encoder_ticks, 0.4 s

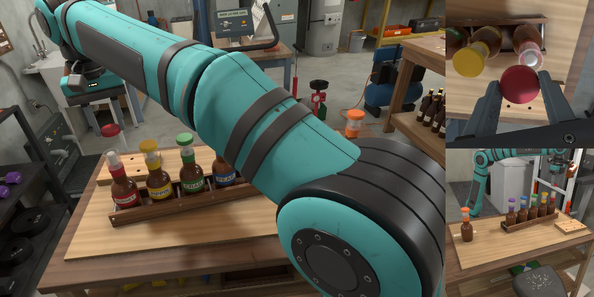R joints -55 10 70 0 100 22, 453 558 269, 1 0 -100, -54 84 -1, 41. Camera -32 201 553, 81 18 -56, 15 -98 -8
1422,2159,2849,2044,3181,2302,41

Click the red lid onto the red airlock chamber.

1407,2161,2857,2047,3171,2313,31
